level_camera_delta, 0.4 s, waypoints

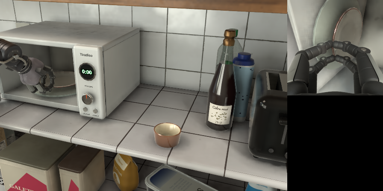R -361 403 1009, 21 69 70, 20 -73 66, 0, tips 18 -11 142, 18 2 139, -18 5 141, -18 -7 141. Camera 478, 0 41 91, 100 -1 0

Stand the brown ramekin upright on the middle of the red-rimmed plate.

R499498496501500499530t500487505i500521508m500517506r500484506
